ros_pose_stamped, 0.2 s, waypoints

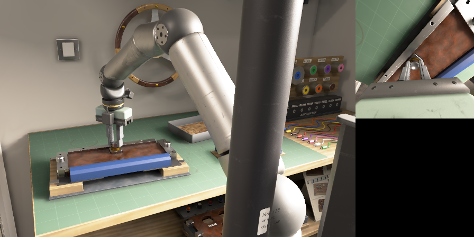R 619 126 932, 1 0 -100, -74 -67 0, 23. Base. Camera -287 352 1333, 84 -43 -32, -44 -90 2
pose: {position: {x: 0.6191, y: 0.1262, z: 0.9321}, orientation: {x: -0.915, y: 0.404, z: -0.003, w: 0.001}}
gripper: {position: 0.0228}
base: {forward: 0.0000, left: 0.0000, turn_left: 0.000}

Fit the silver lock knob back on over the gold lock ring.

pose: {position: {x: 0.6192, y: 0.1261, z: 0.9236}, orientation: {x: -0.915, y: 0.404, z: -0.001, w: 0.000}}
gripper: {position: 0.0000}
base: {forward: 0.0000, left: -0.0002, turn_left: 0.000}
